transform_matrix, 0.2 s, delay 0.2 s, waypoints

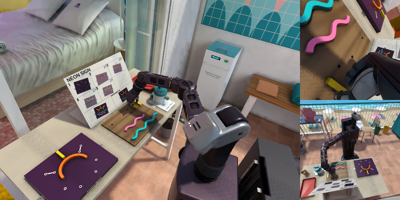R 471 -498 48, 13 -32 -94, 39 88 -25, 17, tips 18 11 105, 17 38 101, 3 42 103, -7 27 56, -16 28 53. Base. Camera 139 314 812, 21 -74 -64, -94 -33 8
matrix: -0.911 0.392 0.129 0.471 0.335 0.885 -0.325 -0.498 -0.241 -0.253 -0.937 0.048; gripper: 0.017; thumb: 0.018 0.011 0.105; index: 0.017 0.038 0.101; middle: 0.003 0.042 0.103; ring: -0.007 0.027 0.056; little: -0.016 0.028 0.053
base: 0.000 0.000 0.000

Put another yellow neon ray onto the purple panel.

matrix: -0.911 0.392 0.128 0.473 0.335 0.885 -0.325 -0.497 -0.240 -0.253 -0.937 0.020; ring: -0.008 0.027 0.057; little: -0.016 0.028 0.052
base: 0.000 0.001 0.000
